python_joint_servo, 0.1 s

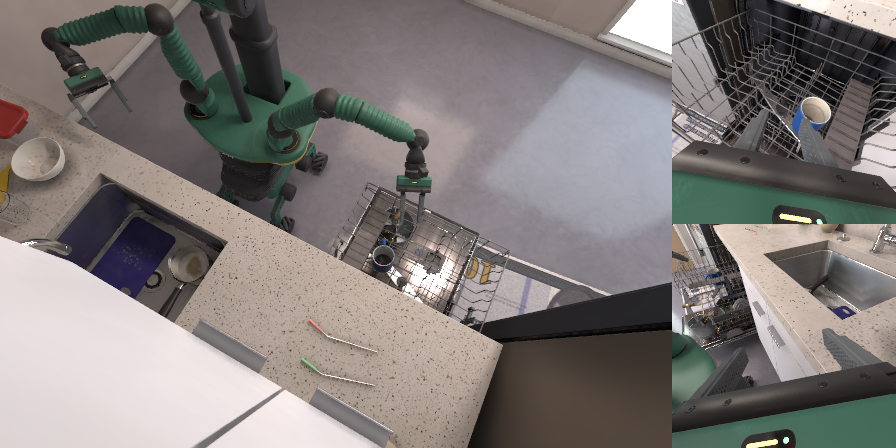R joints 22 -7 -26 101 54 102 66, 372 -244 994, 42 74 -52, 90 -40 16, 110. L joints 88 34 -6 70 58 67 84, 240 789 848, 73 31 -61, 32 -94 -9, 46. Torso joints 308. Base. Camera 752 723 2000, -32 -13 -94, -41 91 1
right.servo_j([0.376, -0.117, -0.452, 1.761, 0.936, 1.784, 1.153])
right.gripper.move(0.110)
left.servo_j([1.528, 0.588, -0.107, 1.222, 1.012, 1.162, 1.473])
left.gripper.move(0.046)
torso.move(0.308)
base.move(0.000, 0.000, 0.000)

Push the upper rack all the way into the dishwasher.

right.servo_j([0.376, -0.118, -0.452, 1.761, 0.936, 1.783, 1.154])
left.servo_j([1.655, 0.650, -0.090, 1.147, 1.094, 1.261, 1.405])
left.gripper.move(0.032)
